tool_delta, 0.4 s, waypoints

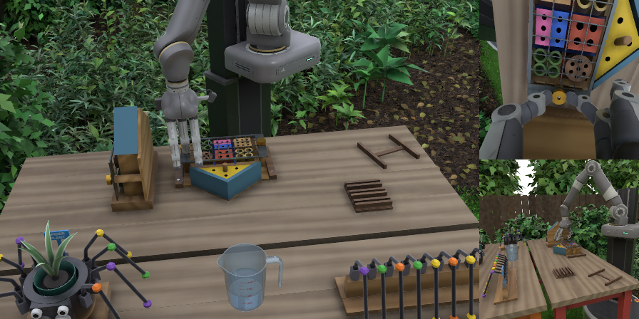R -186 758 1218, 0 100 0, 18 0 -98, 21, tips 0 -24 175, 30 101 174, 0 21 178, -30 98 175. Base. Camera 863, -2 56 83, 100 4 0

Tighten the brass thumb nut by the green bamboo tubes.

R500500499501500566485t500513495i500506495m500479492r500496501 B500500500
